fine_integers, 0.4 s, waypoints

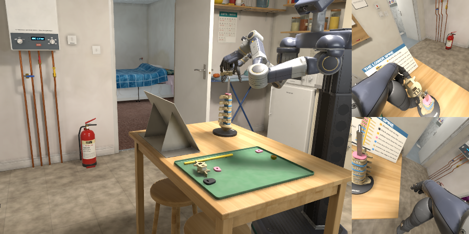R 352 -422 1038, 0 0 -100, 100 0 0, 96, tips 15 -12 123, 21 106 124, 4 106 125, -13 107 122, -28 104 102. L 442 -166 1120, 1 -36 -93, -100 -3 0, 33, tips 15 -13 124, 15 -78 125, 7 -44 63, -10 -42 56, -22 -42 51. Base. Camera 822 1497 1275, -5 -97 -25, -100 5 1
35169,-42228,103815,-22196,-22195,13,9600,1496,-1204,12306,2111,10564,12424,395,10632,12533,-1254,10668,12163,-2815,10435,10223,44224,-16620,112025,20525,-19938,3837,3303,1503,-1319,12435,1545,-7795,12535,652,-4449,6285,-964,-4207,5615,-2195,-4189,5092,0,0,0

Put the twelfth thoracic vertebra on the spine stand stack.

35163,-42239,103808,-22208,-22202,11,9600,1492,-1200,12307,2112,10562,12425,393,10631,12533,-1256,10666,12164,-2816,10434,10224,43487,-19202,111599,20464,-19840,3753,1794,1602,-3179,12192,1707,-5971,12237,654,-4456,6283,-976,-4183,5636,-2164,-4191,5081,3,-5,0
